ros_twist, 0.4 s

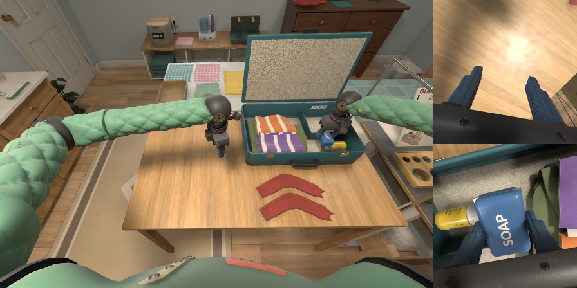R 710 -542 920, 0 -1 -100, -2 100 -1, 55. L 579 -24 1012, 0 0 -100, -94 -35 0, 60. Base. Head 0 52. Camera 127 -27 1620, 61 1 -79, 0 -100 -2

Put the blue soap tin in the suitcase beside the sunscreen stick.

right_twist: {linear: {x: 0.010, y: -0.002, z: -0.040}, angular: {x: 0.00, y: 0.00, z: -0.04}}
right_gripper: {position: 0.050}
left_twist: {linear: {x: 0.002, y: -0.002, z: -0.001}, angular: {x: 0.00, y: 0.00, z: 0.00}}
left_gripper: {position: 0.060}
cmd_vel: {linear: {x: 0.000, y: 0.000}, angular: {z: 0.000}}
head: {pan: 0.00, tilt: 0.00}
